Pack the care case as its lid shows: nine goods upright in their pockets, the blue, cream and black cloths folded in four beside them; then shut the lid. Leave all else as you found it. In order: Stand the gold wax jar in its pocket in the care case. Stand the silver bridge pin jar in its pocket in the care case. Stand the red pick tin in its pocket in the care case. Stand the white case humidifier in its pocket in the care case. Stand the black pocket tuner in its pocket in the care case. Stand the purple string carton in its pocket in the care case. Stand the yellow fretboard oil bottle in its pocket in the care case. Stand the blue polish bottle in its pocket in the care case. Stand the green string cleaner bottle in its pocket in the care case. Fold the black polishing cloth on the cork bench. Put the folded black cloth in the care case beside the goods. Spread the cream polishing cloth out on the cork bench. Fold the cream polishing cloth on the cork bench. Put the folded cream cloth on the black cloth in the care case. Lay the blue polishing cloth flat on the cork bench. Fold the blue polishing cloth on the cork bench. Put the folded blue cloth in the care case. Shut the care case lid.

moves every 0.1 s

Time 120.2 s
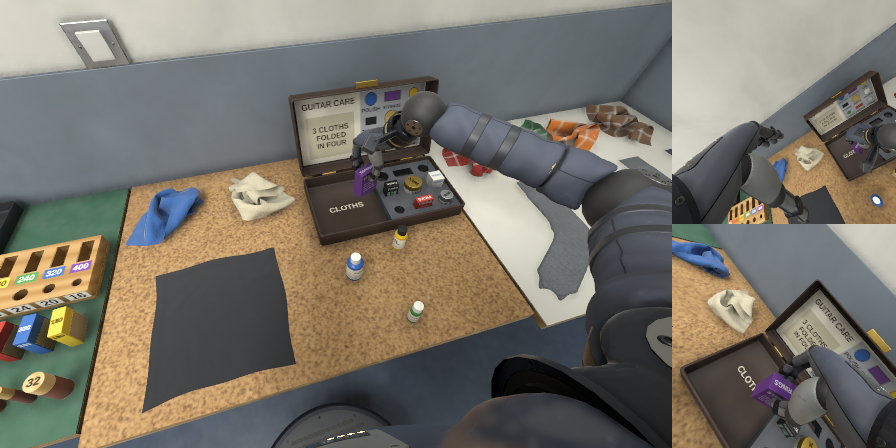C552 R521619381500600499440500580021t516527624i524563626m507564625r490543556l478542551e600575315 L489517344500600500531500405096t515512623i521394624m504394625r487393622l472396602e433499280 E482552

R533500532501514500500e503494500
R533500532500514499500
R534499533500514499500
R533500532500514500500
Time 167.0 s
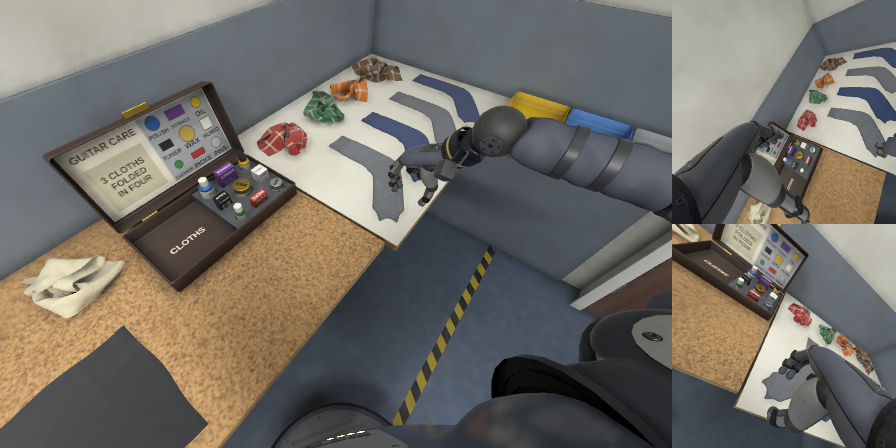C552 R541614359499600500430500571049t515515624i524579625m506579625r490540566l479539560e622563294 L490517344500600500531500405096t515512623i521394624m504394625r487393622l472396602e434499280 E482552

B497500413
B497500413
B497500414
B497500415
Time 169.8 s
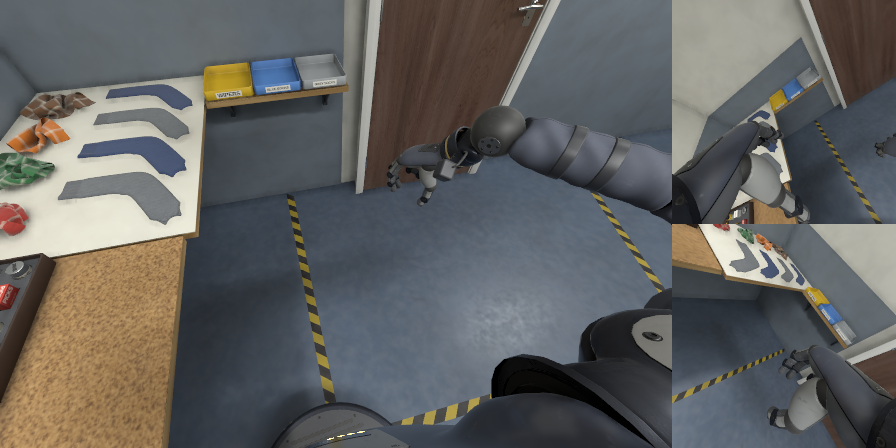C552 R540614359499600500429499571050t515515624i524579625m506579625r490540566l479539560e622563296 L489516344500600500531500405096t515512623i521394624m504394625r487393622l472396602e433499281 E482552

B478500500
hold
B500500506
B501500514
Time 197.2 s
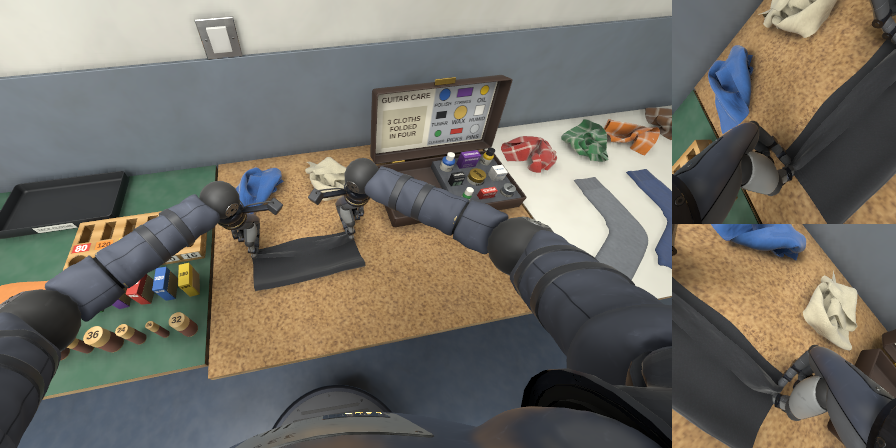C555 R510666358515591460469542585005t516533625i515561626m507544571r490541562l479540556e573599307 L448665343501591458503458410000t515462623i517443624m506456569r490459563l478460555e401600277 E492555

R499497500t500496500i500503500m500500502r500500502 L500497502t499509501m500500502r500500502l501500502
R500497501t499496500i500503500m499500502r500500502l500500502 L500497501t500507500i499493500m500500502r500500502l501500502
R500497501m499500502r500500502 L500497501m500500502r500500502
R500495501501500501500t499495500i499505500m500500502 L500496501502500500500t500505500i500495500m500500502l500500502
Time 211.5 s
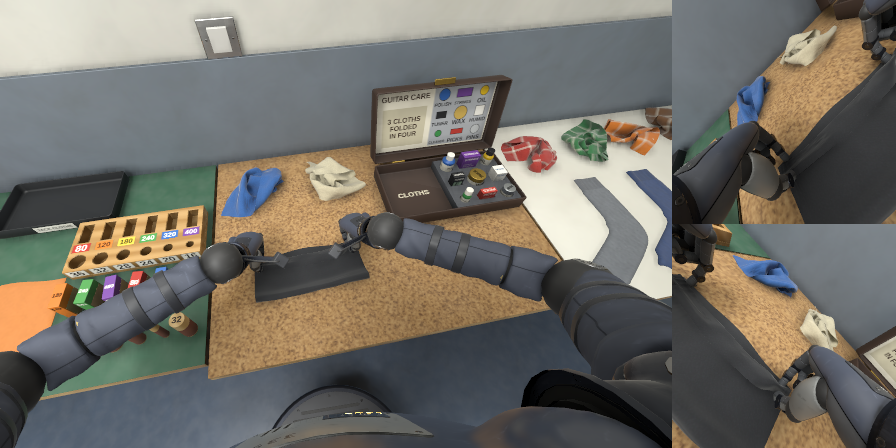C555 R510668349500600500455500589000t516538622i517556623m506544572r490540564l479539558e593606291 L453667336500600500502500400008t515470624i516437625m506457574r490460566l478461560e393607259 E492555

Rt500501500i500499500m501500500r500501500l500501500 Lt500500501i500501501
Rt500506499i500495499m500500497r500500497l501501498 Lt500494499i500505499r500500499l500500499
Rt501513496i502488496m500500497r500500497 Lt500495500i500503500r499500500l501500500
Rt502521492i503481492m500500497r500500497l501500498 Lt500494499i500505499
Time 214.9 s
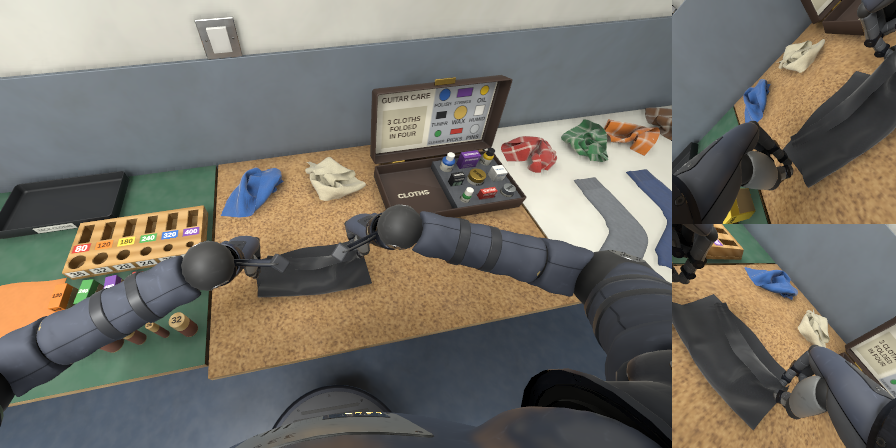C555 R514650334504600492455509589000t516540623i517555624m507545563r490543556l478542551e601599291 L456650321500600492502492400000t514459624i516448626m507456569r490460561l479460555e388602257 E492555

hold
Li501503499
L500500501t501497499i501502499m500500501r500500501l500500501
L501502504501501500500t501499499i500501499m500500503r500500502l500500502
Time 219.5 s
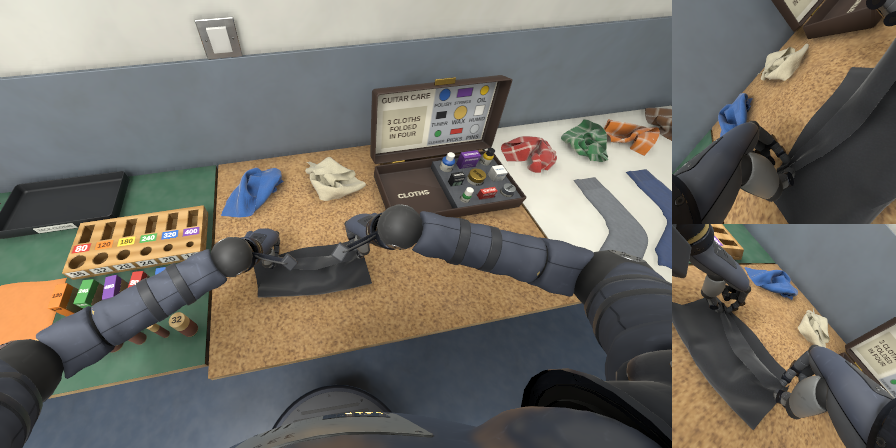C555 R514650334504600492455509589000t516540623i517555624m507545563r490543556l478542551e601599292 L461668339500600500484500401000t516465622i517443623m506456572r490459564l479461558e396607262 E492555

Lt501486496i502513495m500500497r500500497l500500498
Lt503475490i504524489m500500497r500500497
Lt502478491i503520490m500500497r500500497l501500498
Lt502477490i504523489m500500497r500500497l501499498
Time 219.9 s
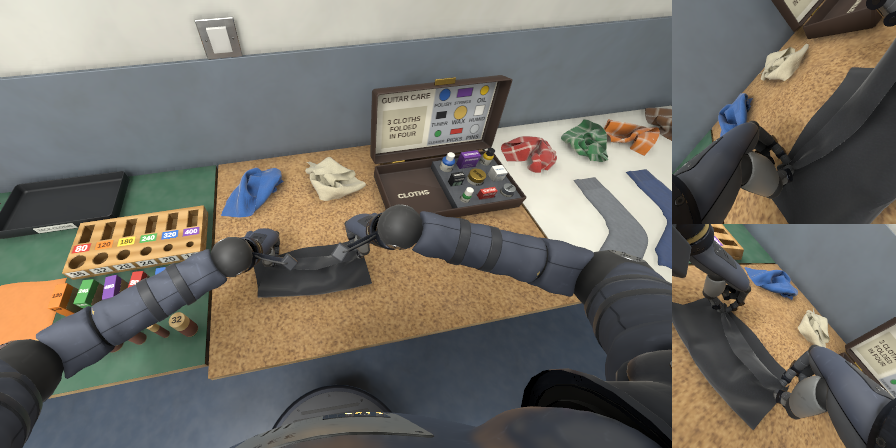C555 R514650334504600492455509589000t516540623i517555624m507545563r490543556l478542551e601599292 L461668339500600500484500401000t516461622i517445623m506456570r490459562l479461556e396607263 E492555

Lt502476489i504524488m500500497l501499498
Lt502475488i504526487m500500497r500500497l500500498
Lm500500497r500499497l500500498
Lt503474487i505527486m500500497l500500498
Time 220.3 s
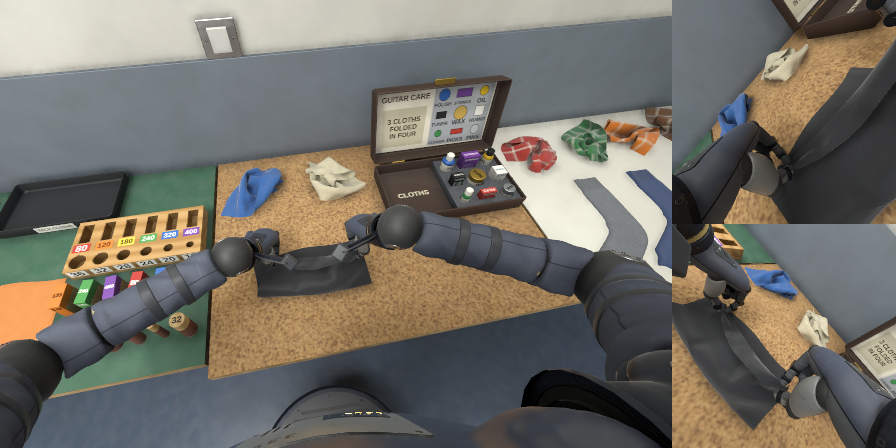C555 R514650334504600492455509589000t516540623i517555624m507545563r490543556l478542551e601599292 L461668339500600500484500401000t516460622i517445624m506456566r490459559l479460553e396607263 E492555

Lt503473487l500499498
Lm500499498r499499498
Li505527485
Lt503472487r499499499l500499499
Lr500499499
Li505528485
Lt503472486
hold
L500499498i505529484
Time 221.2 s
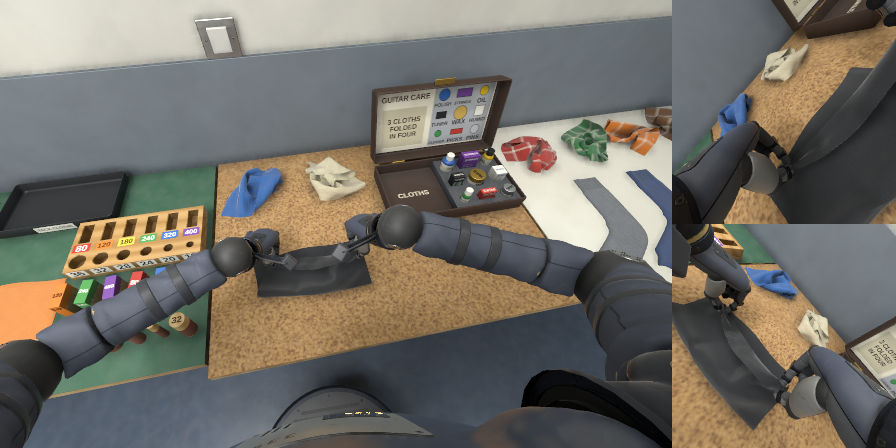C555 R514650334504600492455509589000t516540623i517555624m507545563r490543556l478542551e601599292 L461668339500600500484500401000t516460623i517445624m506455563r490457556l478458551e396607263 E492555

L500497496500499500500e497497500
R500500500501500500500 L499495494
L499493492500498500500
R500500499501500501500 L499492490500498500500t503471486
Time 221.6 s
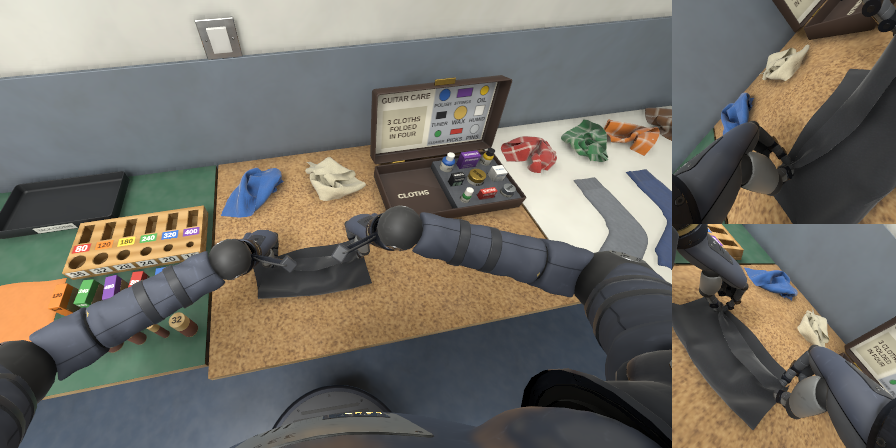C555 R514650334504600493455508589000t516540623i517555624m507545563r490543556l478542551e601600291 L461667336500600500486500401000t516460623i517445624m506455563r490457556l478458551e395607262 E492555

L499491490500498500500i505529484
R501499500501500501500 L499491491500498501500
L499491491500498500500
R500500500 L499492490500498500500
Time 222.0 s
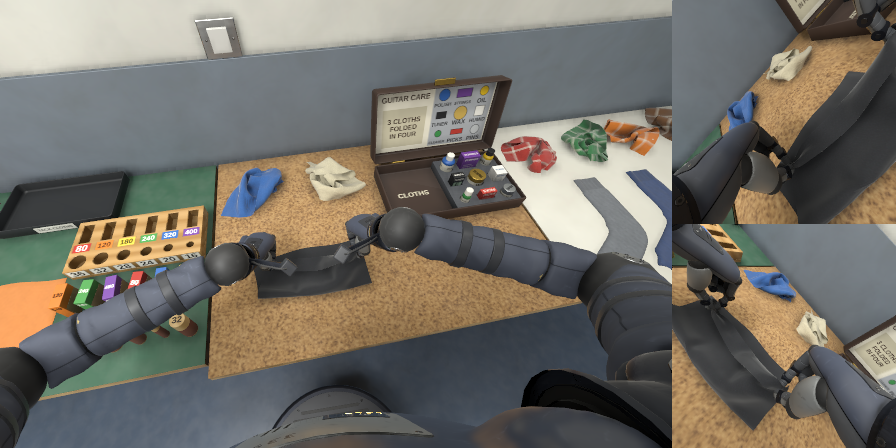C555 R514650334503600494455506589000t516540623i517555624m507545563r490543556l478542551e601599291 L460663332500600500489500401000t516460623i517445625m506455563r490457556l478458551e393606259 E492555

R500500499501500500500 L499492490500498500500
L499491489500497500500
R501500498 L498489489499497500500t503471485
R501500497 L497489488498497500500
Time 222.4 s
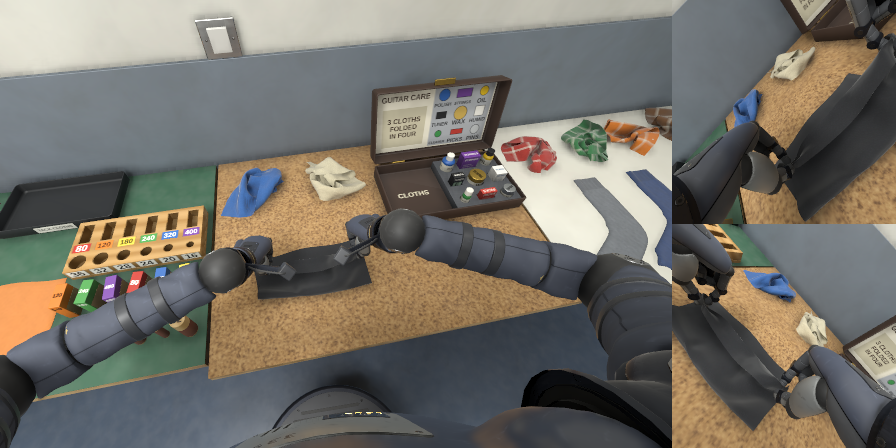C555 R514650334503600495455506589000t516540623i517555624m507545563r490543556l478542551e602600290 L460659328500600500493500400000t516460623i517445625m506455563r490457556l478458551e391606257 E492555

R501500497 L497489488498497500500
R500499497 L498489487498497500500
R501499497 L497489487498497501500
R501499496 L497489487498497501500
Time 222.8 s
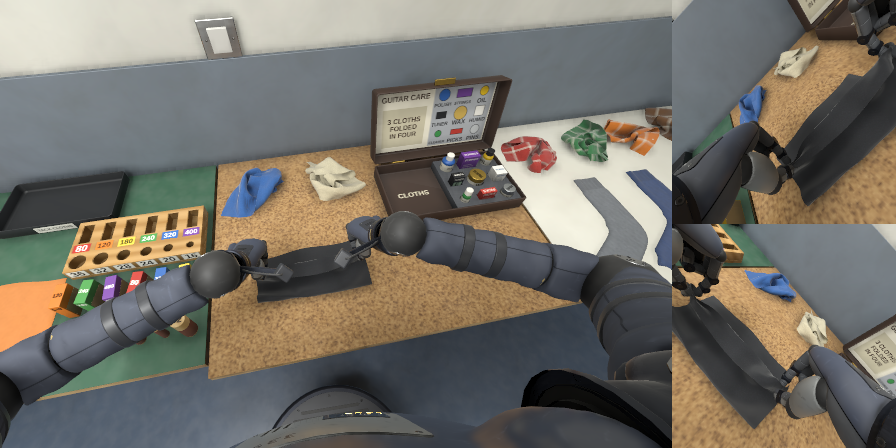C555 R515650333503600495455506589000t516540623i517555624m507545563r490543556l478542551e602600290 L459654322500600497497497400000t516460623i517445625m506455563r490457556l478458551e389605255 E492555

R501499495 L498489487498496500500
R501499493 L499491486
R502499490 L500494484499499500500
R503498487 L502495483e496498496
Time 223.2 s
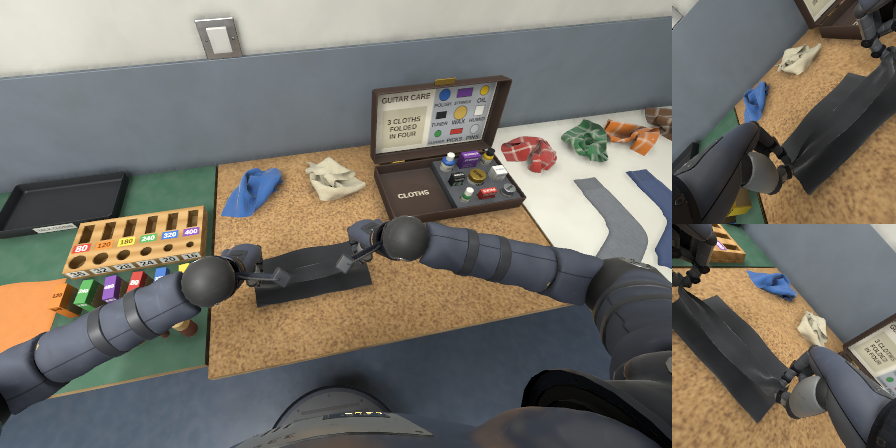C555 R515650330503600495455506589000t516540623i517555624m507545563r490543556l478542551e603600288 L458650316500600495501495400000t516460623i517445625m506455563r490457556l478458551e388604253 E492555

R504498485 L503497483e496498496
R505499484 L503497483
R504499483 L503498483
R503498485 L503498485
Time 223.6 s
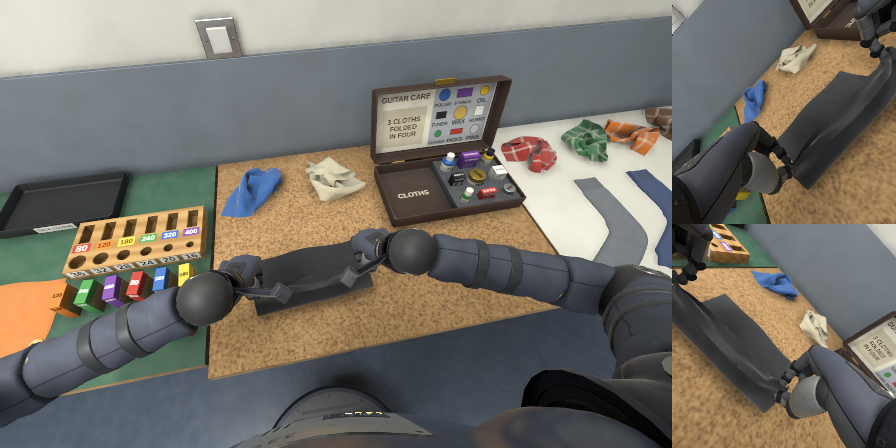C555 R517649323503600495455505589000t516540623i517555624m507545563r490543556l478542551e606600285 L459649309500600495501495400000t516460623i517445625m506455563r490457556l478458551e386604251 E492555

R503499489 L502498489
R502499494 L501499493
R501500497
hold
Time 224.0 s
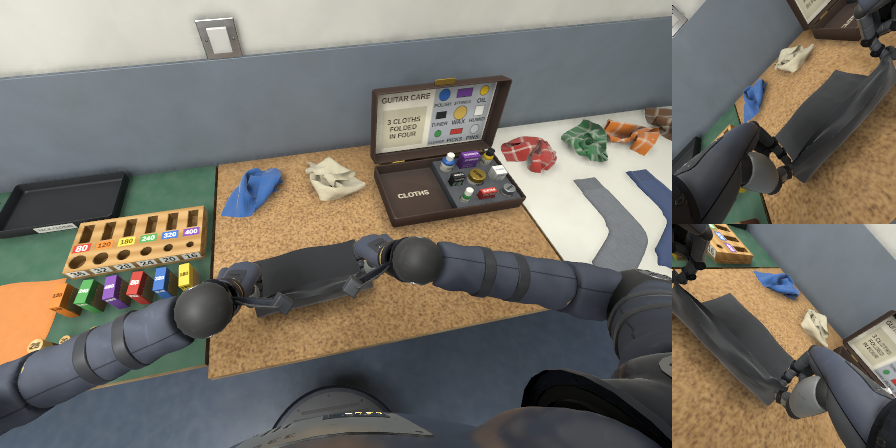C555 R518648320503600495455505589000t516540623i517555624m507545563r490543556l478542551e607600284 L460649306500600495501495400000t516460623i517445625m506455563r490457556l478458551e386605249 E492555

hold
hold
hold
hold
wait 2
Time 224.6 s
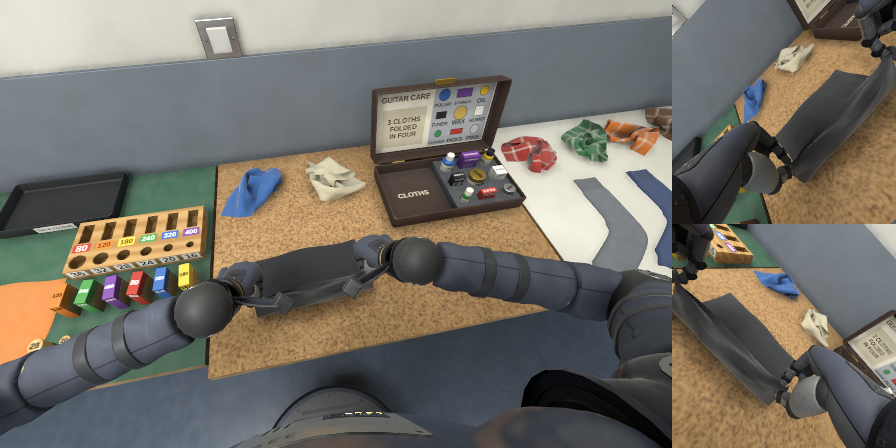C555 R518649320503600495455506589000t516540623i517555624m507545563r490543556l478542551e607600284 L460649306500600495501495400000t516460623i517445625m506455563r490457556l478458551e386605249 E492555

R499501504499500500500 L499502503499500500500
R498504508497500499500 L499504507497499500500
R497506513495500498500 L498506512495499500500
R497508516494500497500 L497508515493500500500
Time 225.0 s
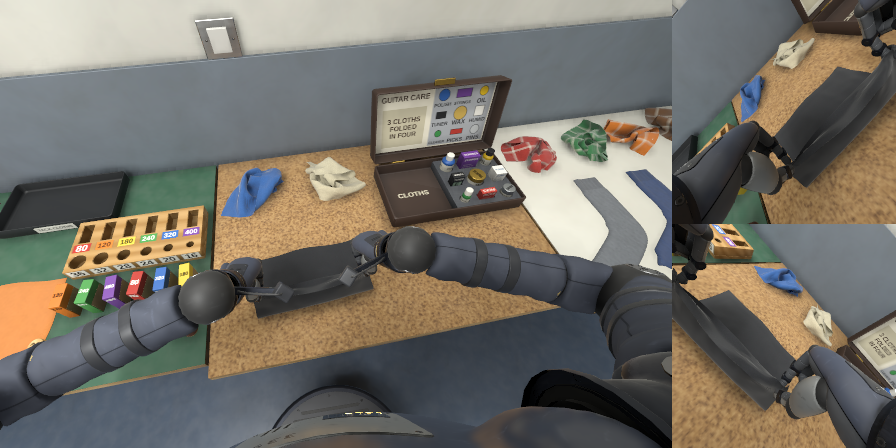C555 R517650324505599490455511589000t516540623i517555624m507545563r490543556l478542551e605600286 L459651309500599490502490401000t516460623i517445625m506455563r490457556l478458551e387605252 E492555

R496508518494500497500 L496509517493500499500
R496508518494499497500 L496509517493499499500
R495509517494499497500 L496508516493499500500
R496509517494499496500 L497509516493500500500
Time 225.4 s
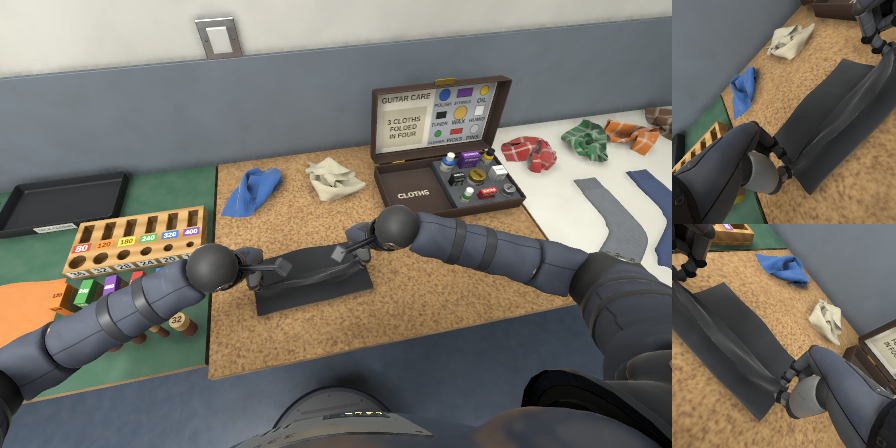C555 R515654331510598481455521587000t516540623i517555624m507545563r490543556l478542551e599600292 L458654316501598479502479402000t516460623i517445625m506455563r490457556l478458551e389605257 E492555

R496510515494500497500 L497510515493500500500
R497510514495500497500 L497510514494500500500
R497511513496500497500e488499511 L497510513495500500500
R497511512496500497500 L497511512495500500500
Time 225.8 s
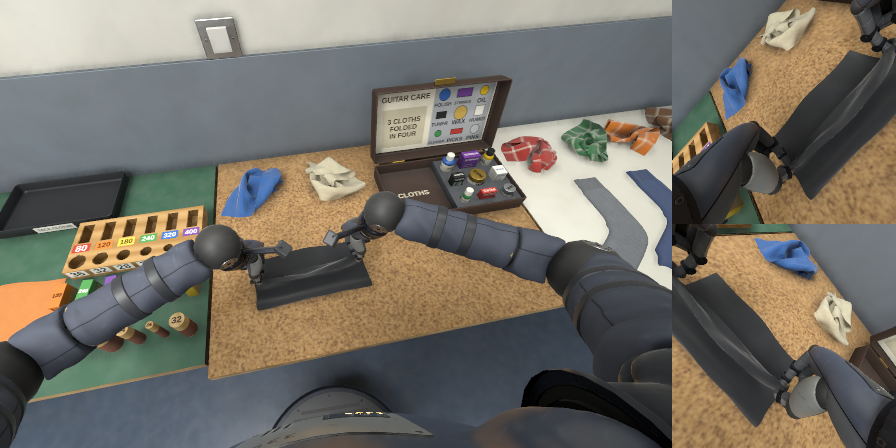C555 R514659336514595473456530585000t516540623i517555624m507545563r490543556l478542551e593600296 L456658321501595470502470405000t516460623i517445625m506455563r490457556l478458551e392605261 E492555

R497512512495500498500 L497512512495500500500
R497511512495500498500 L497511512495500500500e506498511
R497510511496500498500 L498510510496500500500
R498509508498500498500 L498509508497500500500
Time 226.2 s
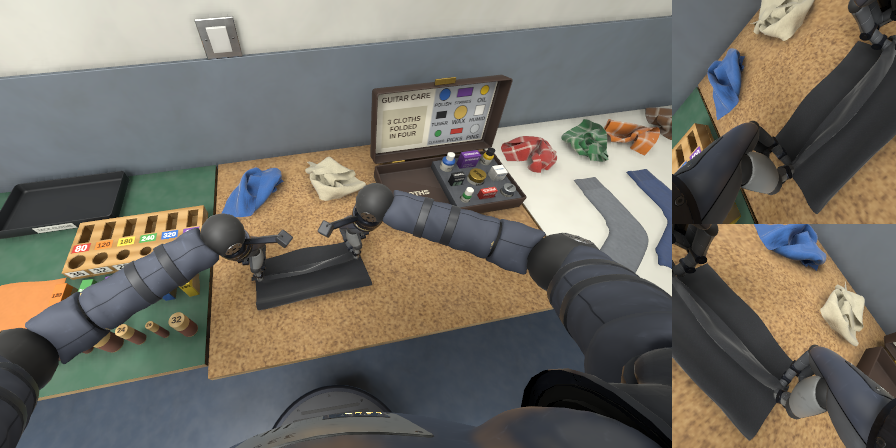C555 R513663341517593467457537582000t516540623i517555624m507545563r490543556l478542551e588601300 L455663326501593463502463407000t516460623i517445624m506455563r490457556l478458551e395605265 E492555

R498508506499500499500 L498508506
R498507505 L498507505
R499506504 L499506504500500500500
R500504503 L500504503
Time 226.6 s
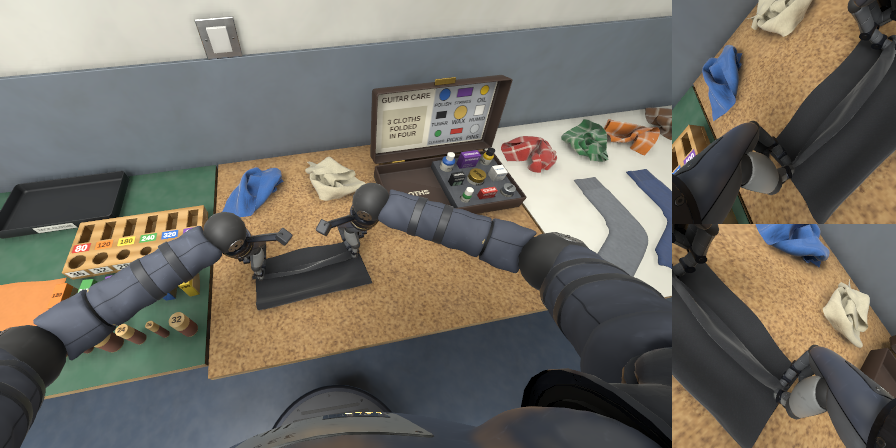C555 R512666343518593466457538582000t516540623i517555624m507545563r490543556l478542551e585601301 L455666328501593462502462407000t516460623i517445624m506455563r490457556l478458551e397605267 E492555

R500502501 L500502502
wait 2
R500500500
Rt503527487i505474487 Lt503473487i505528486
Rt502524489i504478489 Lt502478491i504522490
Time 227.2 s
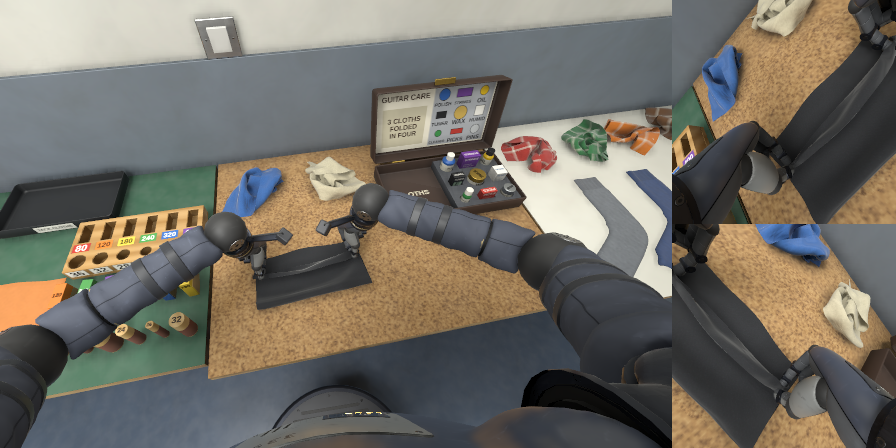C555 R512666343517593467457538582000t516540623i517554624m507545563r490543556l478542551e585602301 L455666328501593463502463407000t516460623i517446625m506455563r490457556l478458551e397605267 E492555

Rt502522490i504479490 Lt502480492i504520491
R500499500t501517493i503484493m500500502r500499501l501499501 L499499500t502485494i503515493m500500502r500501502l500501501
R500498501t500504498i501496498m500497504r500500504l501499504 L499498500t500496498i501505498m500503504r500501503l501501503
R500497501t499494501i499506501m499499509r500497509l501498507 L499498501t499506500i499494500m500501509r500502508l501503506
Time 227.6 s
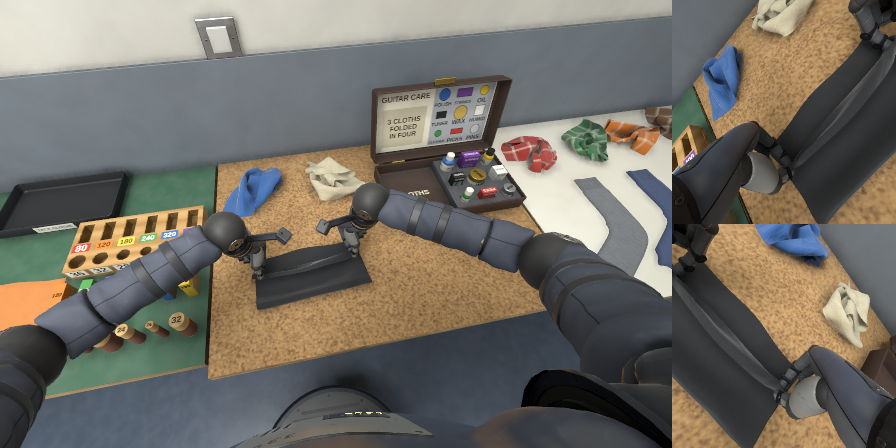C555 R512666343517593467457538582000t516539623i517555624m507544565r490542557l479541552e585601301 L455666328501593463502463407000t516461624i517445625m506456565r490458557l478459552e397605267 E492555

R500498501t499493501i499507501m499499506l500499504 L500498501t499506501i499494501m500501506r500501505l500501505
R500498501t499488501i498511501m500500504r500499505 L500498501t499511501i498488501l500501503
R500497501t500494501i499505501m500500502r500500502l500500502 L500497501t500506501i499494501m500500502r500500502l500500502
R500497500501500501500t500493500i499506500m500500502l500500502 L500497500t500507500i499493500m500500502
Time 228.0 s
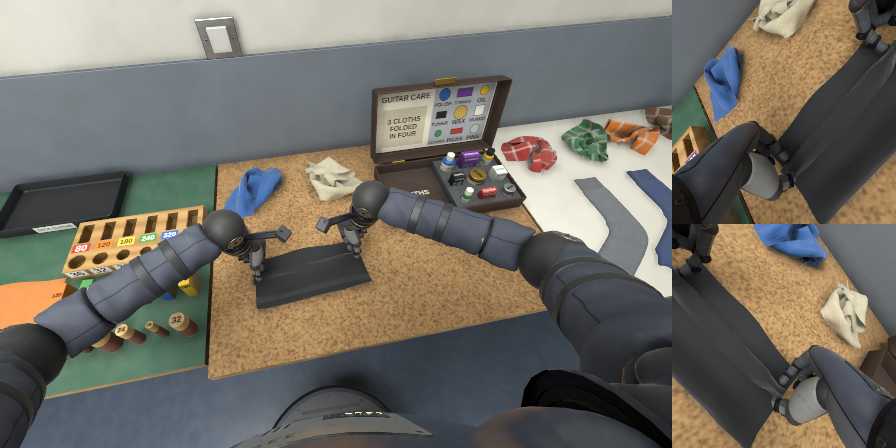C555 R512665344517593467457538582009t515529624i515564625m506543572r490540566l479540558e584601301 L454665329501593463502463407009t515470624i515436626m507457572r490459563l478461557e397605267 E492555

R500496499502500501500t500497500i500503500m500500502 L500496500502500500500t500502500i500498500m500500502r500500502l501500502
R501493498507500503500t500496500i500504500m500500502l500500501 L500492498508500500500t500504500i500497500m500500502r500500502
R501488497512500506500 L500488496514500500500i500498500
R501486494514500508500 L502486494517500501500l500500501
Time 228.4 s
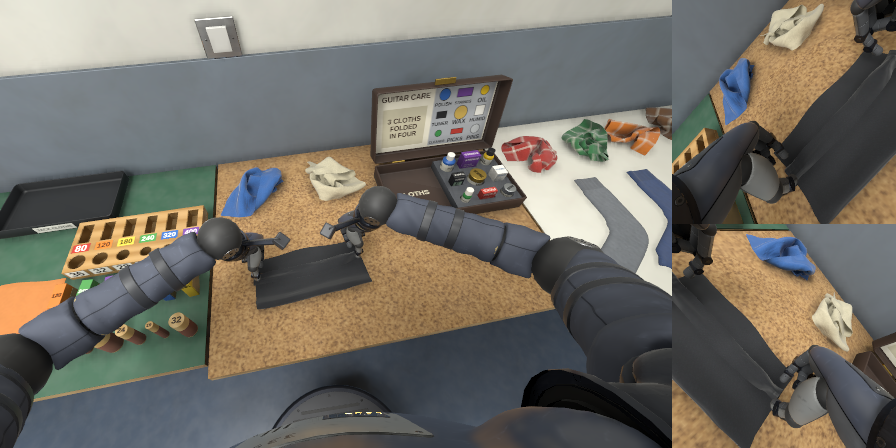C555 R512661343511597478455524586015t515525624i515568625m506543574r490540566l478540559e589601298 L454661328501597476502476403015t515474624i515432625m507457574r490459565l479461559e394605263 E492555

R501486492515500508500t500502500i500498500l501499501 L503487492517500501500t500498500i500501500
R500492490514500507500t500506499i500495499l501499500 L505492491515500500500t501493499i501506499m500500499l500500499
R499498488512500506500t500503500i500497500 L507498491513500500500t500497500i500503500m499500500l501500500
R498501487511500506500t500504499i500496499 L508501490512500500500t500495499i500505499
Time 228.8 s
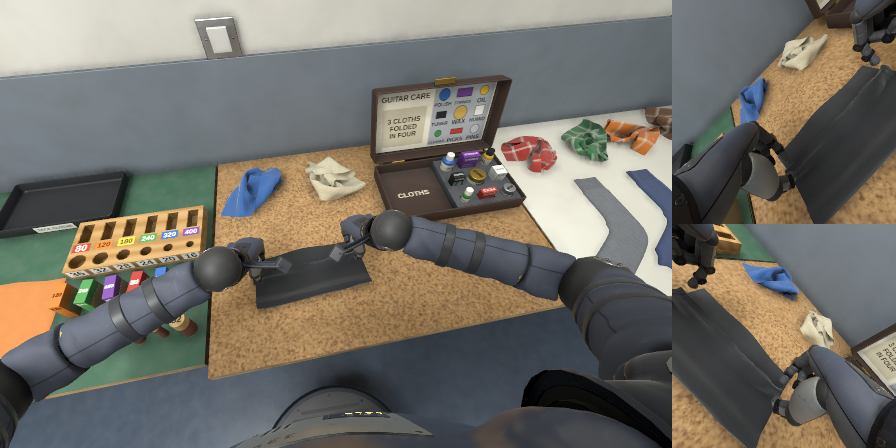C555 R511659340502600498454503589010t515529624i515565625m506543574r490540566l479539559e597603291 L457659326500600497502497400009t515470624i516436625m506457573r490459566l479461559e391606256 E492555

R498501486511500506500t501512497i502488497m500500498r500500498l500501498 L509501489512500500500t501487496i502512496m500500498r500500498l500500498
R498501486511500506500t500503500i500496500m500501500r500500501l500500501 L509501488513500500500t500497500i500504500m500499501r500500501l500500501e500506484
R498501486511500506500t500500501r500500501l500500501 L509501489513500501500t500500501l500500501
R498501489509500505500t499498502i499501502 L507501491510500501500t499503502i499497502m500500502
